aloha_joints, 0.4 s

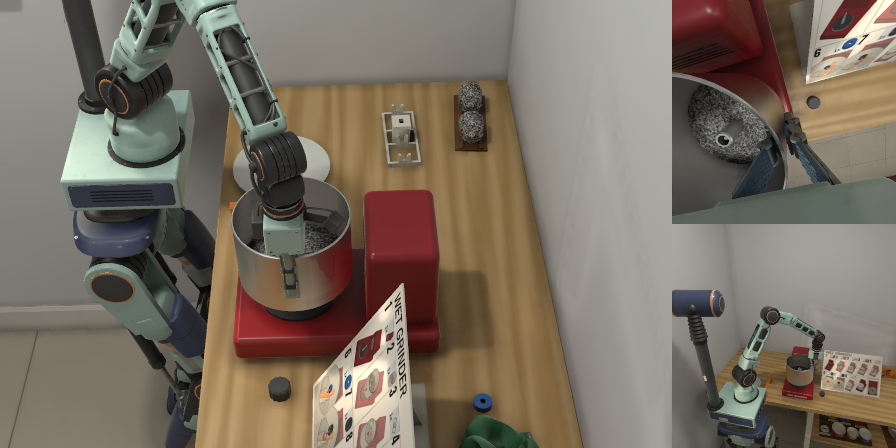R joints 36 25 -22 101 12 56 -63, 321 -388 188, 1 1 -100, 0 -100 -1, 5. Torso joints 408. Base. Camera 421 -1517 1453, -1 71 -71, 100 -1 -3
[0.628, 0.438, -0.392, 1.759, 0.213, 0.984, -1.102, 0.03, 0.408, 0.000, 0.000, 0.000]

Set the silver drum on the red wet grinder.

[0.664, 0.477, -0.375, 1.733, 0.249, 1.027, -1.139, 0.00, 0.408, 0.000, 0.000, 0.000]
